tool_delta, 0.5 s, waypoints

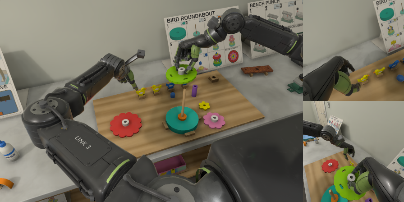R 96 423 622, -30 88 -36, -77 0 64, 11, tips 16 28 124, 16 62 125, 7 45 63, -10 43 56, -22 42 51. L -94 540 692, 34 93 12, 31 0 -95, 24, tips 15 -19 124, 15 -74 126, 6 -43 74, -10 -40 66, -22 -39 60. Base. Camera 641, -2 68 73, 100 4 0

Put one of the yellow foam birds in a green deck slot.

R522474514502500503489t500509498i501491498m500500500r500499500l501500500 L500500500500500500501t500500500i500501500m500500500r500500499l501499499 B500500500
